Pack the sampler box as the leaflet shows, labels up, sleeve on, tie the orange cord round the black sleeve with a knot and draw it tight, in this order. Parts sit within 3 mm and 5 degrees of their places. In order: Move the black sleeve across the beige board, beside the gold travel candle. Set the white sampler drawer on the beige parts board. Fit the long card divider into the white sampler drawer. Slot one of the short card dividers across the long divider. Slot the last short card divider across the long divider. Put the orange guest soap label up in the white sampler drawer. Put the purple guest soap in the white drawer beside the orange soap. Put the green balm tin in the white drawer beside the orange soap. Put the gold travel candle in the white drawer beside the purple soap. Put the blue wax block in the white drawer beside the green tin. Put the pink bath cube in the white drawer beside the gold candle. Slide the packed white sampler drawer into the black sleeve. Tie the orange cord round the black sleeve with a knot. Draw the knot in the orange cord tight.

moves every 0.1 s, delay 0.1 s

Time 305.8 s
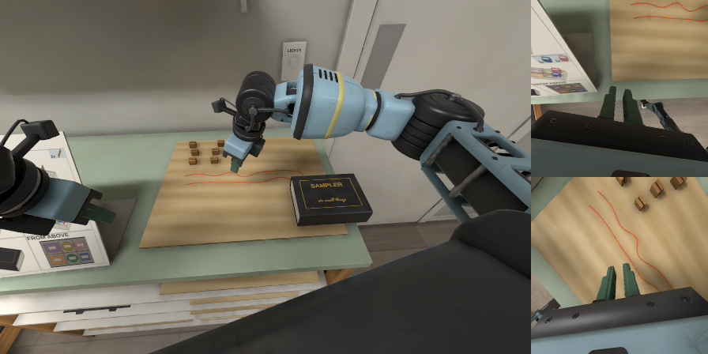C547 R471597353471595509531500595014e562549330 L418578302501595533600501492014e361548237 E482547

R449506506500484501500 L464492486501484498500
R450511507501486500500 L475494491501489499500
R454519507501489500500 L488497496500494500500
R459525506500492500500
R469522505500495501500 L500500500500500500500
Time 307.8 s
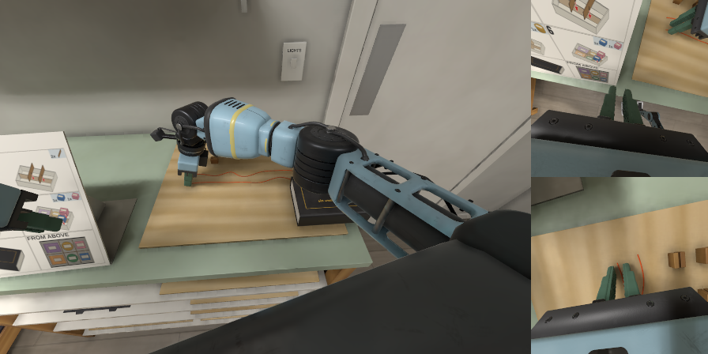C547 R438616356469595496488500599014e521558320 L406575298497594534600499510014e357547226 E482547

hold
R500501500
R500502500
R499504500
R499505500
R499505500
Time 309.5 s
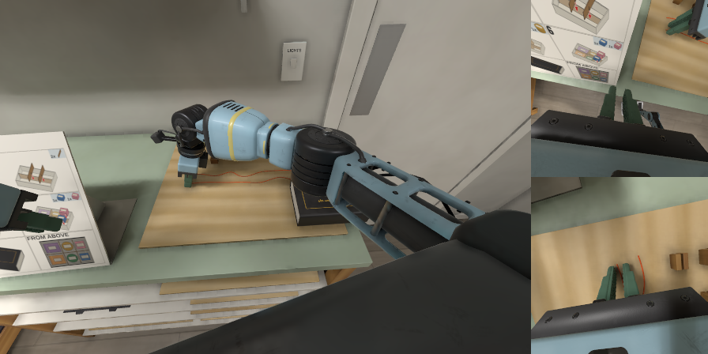C547 R438618356469595496488500599001e520559319 L406575298497594534600499510014e357547226 E482547

hold
hold
hold
hold
hold
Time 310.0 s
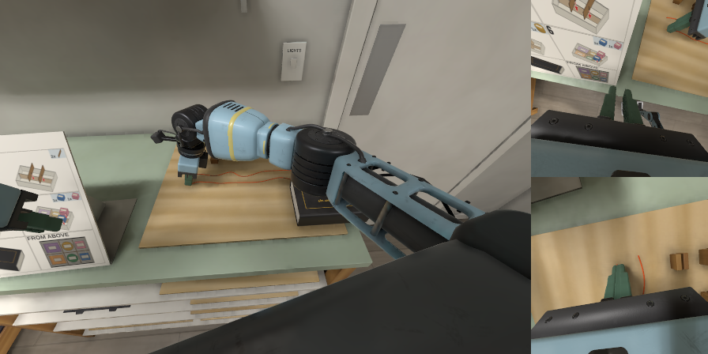C547 R438618356469595496488500599000e520559319 L406575298497594534600499510014e357547226 E482547

hold
hold
R500496500
R501490499
R503481496
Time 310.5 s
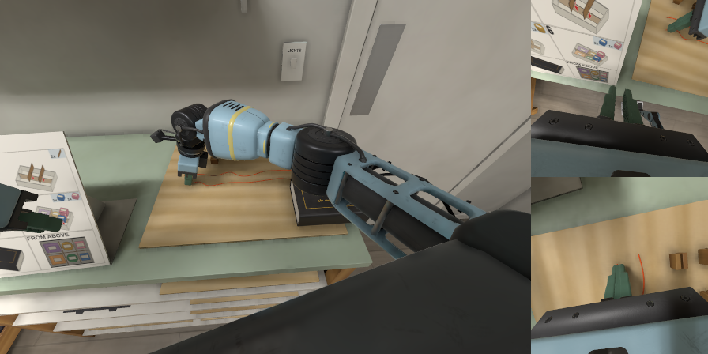C547 R438616356470595496488500599000e521558320 L406575298497594534600499510014e357547226 E482547

R507474490500501501500
R512469483499503502500
R516470478499503502500
R514476481500502502500
R509484486499502501500
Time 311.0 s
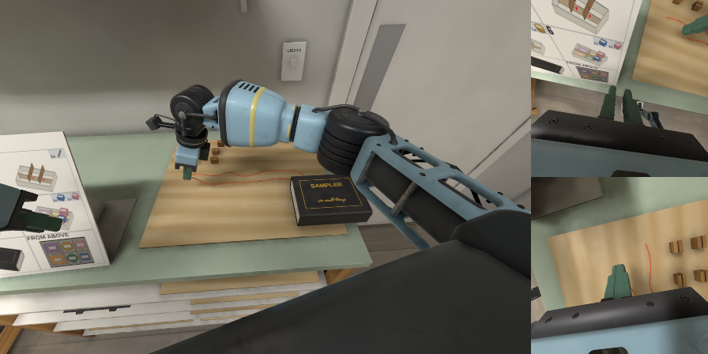C547 R444601348466594498492500600000e536553326 L406575298497594534600499509014e357547226 E482547

R504492493
hold
R500500500500500500500
hold
hold
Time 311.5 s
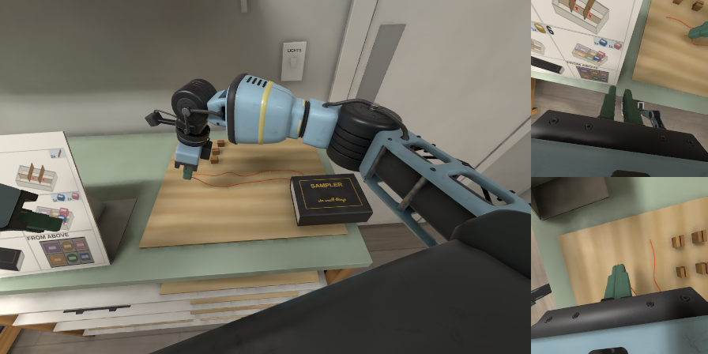C547 R445599346466594497494500600000e538552327 L406575298497594534600499510014e357547226 E482547

hold
B500497498
B499492494
B498486489
B497480485
R502500500 B496475481
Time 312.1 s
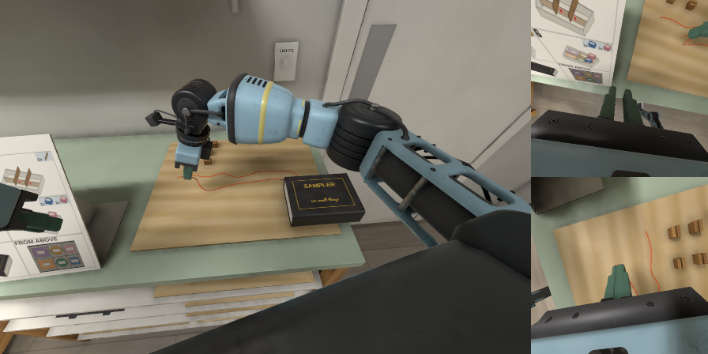C547 R445599346466594497494500600000e538552327 L406575298498594534600499509014e358547226 E482547

B496471478
B496468476
B495466474
B495465473
B495465473
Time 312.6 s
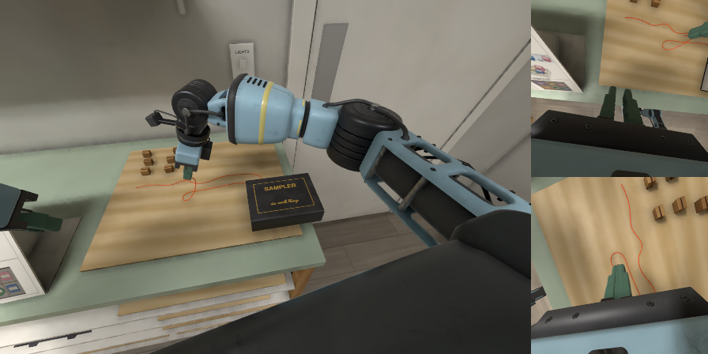C547 R445599346466594497494501600000e538552327 L406575298497594534600499509014e357547226 E482547

B495465474
B495467475
B495471477
B496474480
B497478483
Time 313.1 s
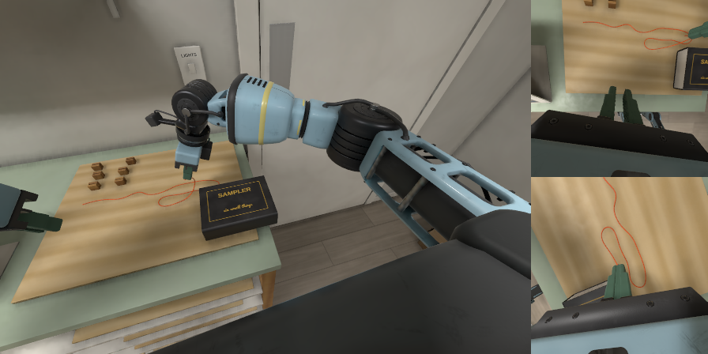C547 R445599346466594497493501600000e537552327 L406575298497594534600499510014e357547226 E482547

B498484487
B499490492
B500495497
hold
hold
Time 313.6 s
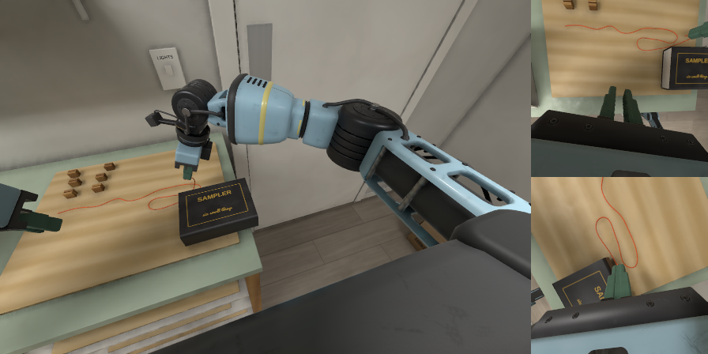C547 R445599346466594497493501600000e538552327 L406575298497594534600499510014e357547226 E482547

hold
hold
E501500
E515499
E541499
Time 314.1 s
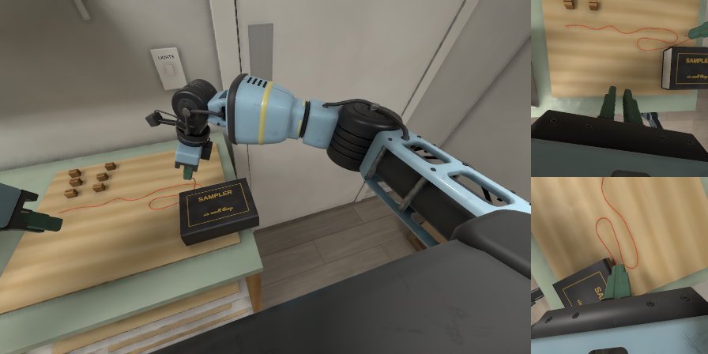C547 R446599347466594498495501600000e539552326 L407575299498594534600499508014e357547228 E483547

E568499
E580499
E569500
hold
hold
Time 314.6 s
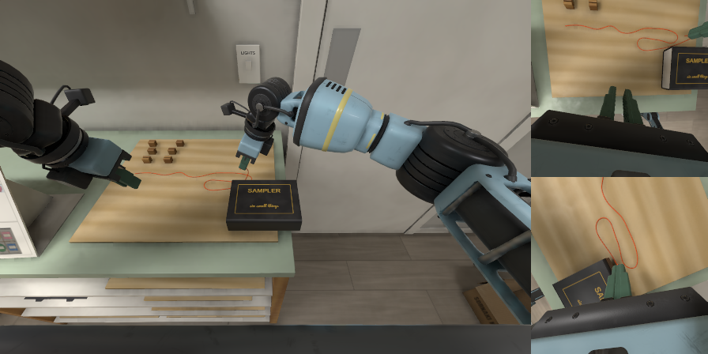C547 R487599357467594509529501596000e567552307 L433575325509594533597499474014e363547275 E503547

hold
hold
hold
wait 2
R509501501501501501500 L496504507500493500500
R519503502501503503500 L490508516500485500500
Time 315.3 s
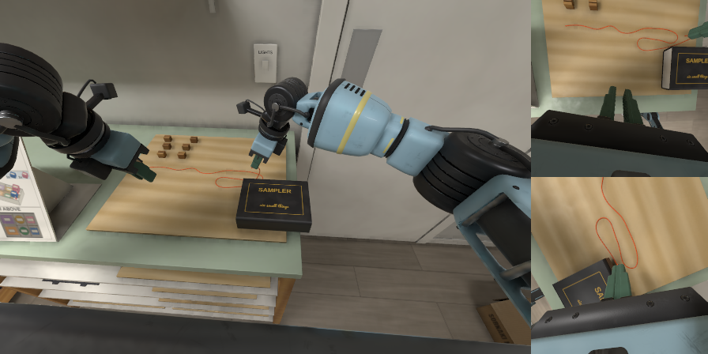C547 R491600357467594511531500595000e570552305 L435576328509594533597499476014e364548278 E504547

R533505505502505505500 L484513527499476500500
R544506506502507506500 L479517536499469500500
R550507507502508506500 L476520540500464500500
R551507506503507507500 L475520540500462500500
R549510504503505507500 L474520539500462500500
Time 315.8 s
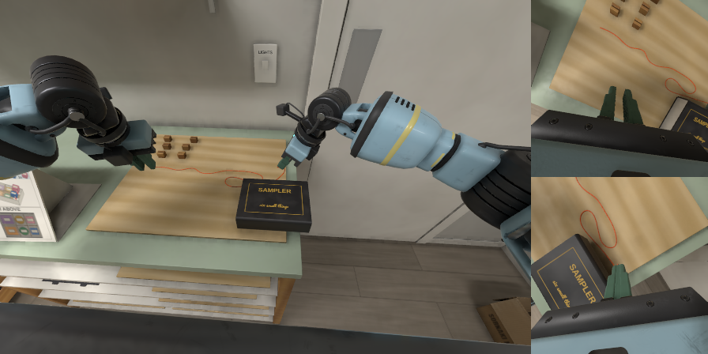C547 R514603360459589519543500590000e593558298 L423585346491595531594498533014e369552284 E504547

R547514502502501506500 L475520540500463500500
R541521496502495504500 L475521540499463501500e521504521
R534527489502491503500 L475520539499463501500
R525528479501488502500 L476519538500462500500
R517523471500487501500 L478521536500464500500
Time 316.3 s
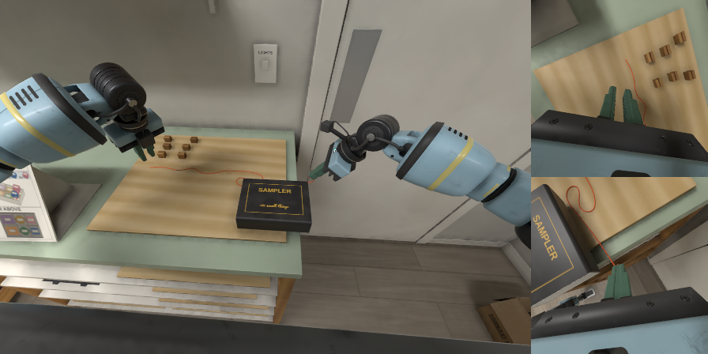C547 R534615355450585518533500594000e609566286 L410596367474595516551500586014e381555296 E504547

R509514464500487501500 L482524530500471501500
R504507458500487500500 L487526521501480501500
R500502455499489500500 L493523511501489500500
R498500455499492500500 L497516504
R496500455500494500500e517496482 L500508500
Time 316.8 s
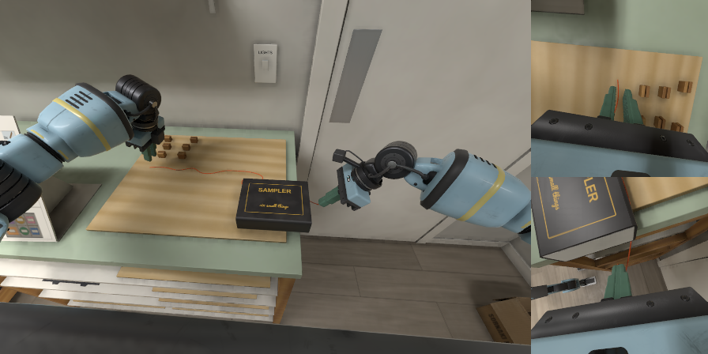C547 R536618333447585507513500599000e620568275 L404608376470595506520500598014e391559302 E504547

R496500455500495500500e516495483
R493499456499496500500 L500500500
R489500458
R481499464
R473498471499499500500
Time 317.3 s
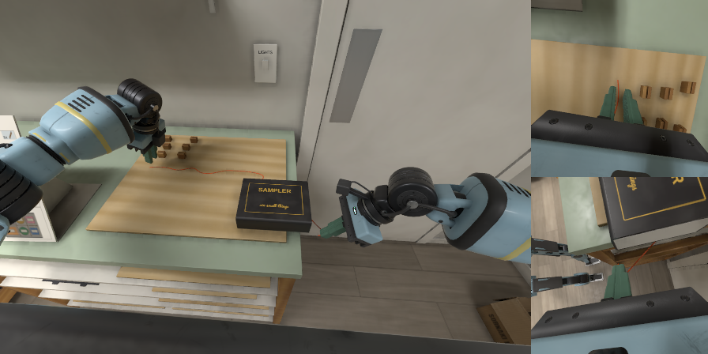C547 R531618310447585504508500600000e625567268 L404608376470595506520500598014e390559302 E504547

R465496479
R460493486
R459489492
R461485497500500501500e473500528
R468477499500500503500
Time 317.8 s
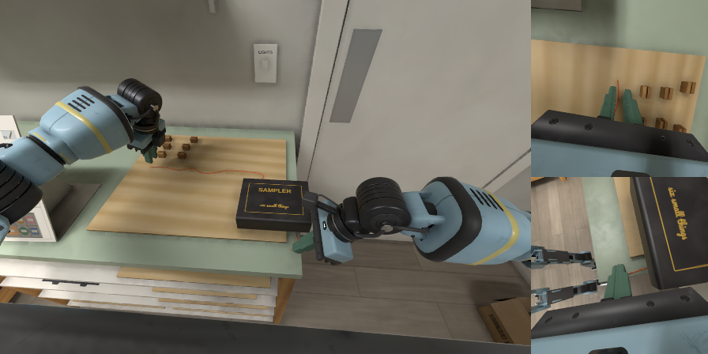C547 R510613303447584503507501600000e613570280 L404608376470595506520500598014e391559302 E504547

R478471501501500504500
R487473501501500504500
R493481501500500504500
R497490501
hold
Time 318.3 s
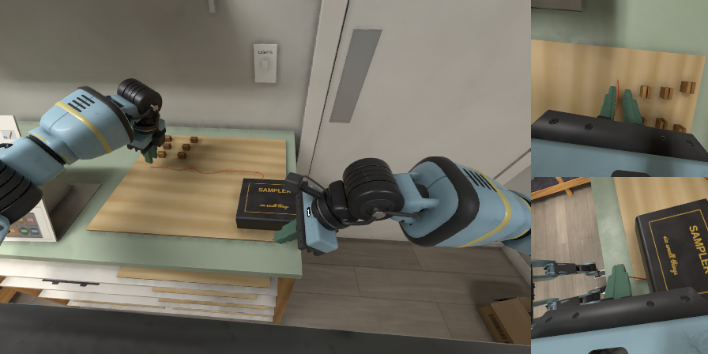C547 R503601304441581504507500600000e610567285 L404608376470595506520500598014e391559302 E504547

hold
hold
R501500500 L499503501
L498507501
R500500500 L496512500
L495513500
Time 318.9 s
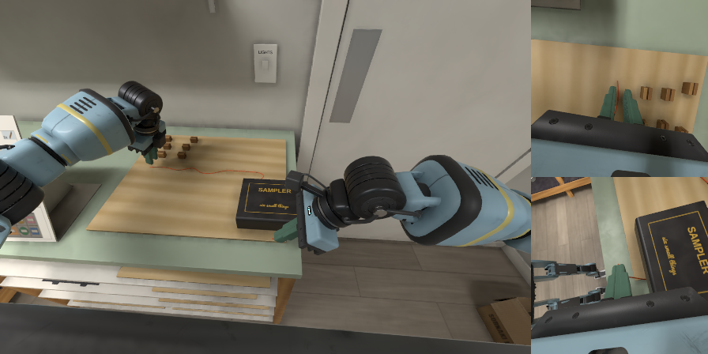C547 R503601304441581504507500600000e610567285 L403611376470595506520500598014e391561302 E504547

L496512501
L497509501
hold
L499501500
hold
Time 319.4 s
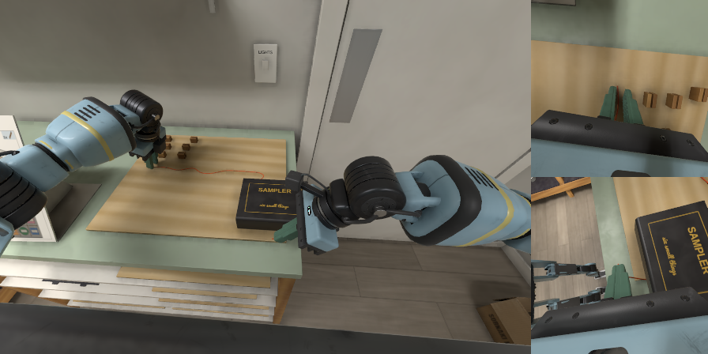C547 R503601304441581504507500600000e610567285 L401615377470595506520500598014e391562301 E504547

hold
L500501500
L500503500
L500504500
L500505500
L500505500
L500500500
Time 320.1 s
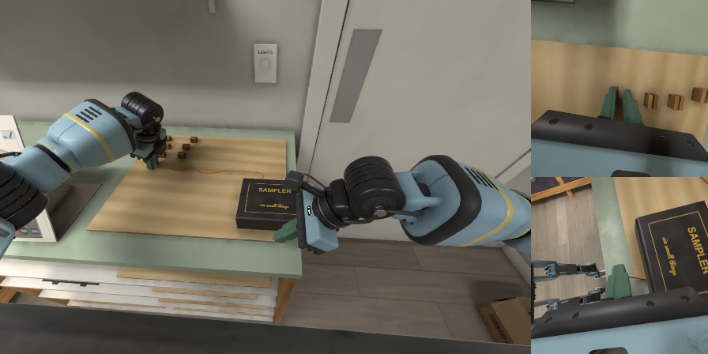C547 R503601304441581504507500600000e610567285 L401617377470595507520500598014e391563301 E504547

hold
hold
hold
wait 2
L499500500500500500486
hold
